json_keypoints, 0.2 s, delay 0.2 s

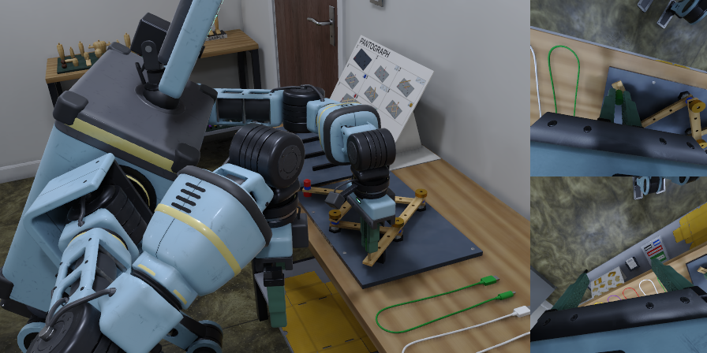R 349 -384 231, 0 -1 -100, 0 100 -1, 110. L 518 -81 81, 0 0 -100, -33 94 0, 12. Base. Camera 386 -996 744, -6 88 -48, 100 3 -8
{"right": {"points": [348.7, -383.1, 350.7, 349.0, -448.7, 231.0, 349.0, -318.7, 230.3]}, "left": {"points": [518.0, -81.7, 200.6, 512.8, -66.0, 80.7, 523.5, -96.6, 80.6]}, "base": [0.0, 0.0, 0.000]}

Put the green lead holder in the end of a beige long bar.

{"right": {"points": [348.8, -383.1, 350.6, 349.1, -448.7, 231.0, 349.1, -318.7, 230.3]}, "left": {"points": [518.3, -81.3, 189.2, 515.0, -71.6, 69.3, 521.6, -90.5, 69.2]}, "base": [0.0, 0.1, 0.000]}
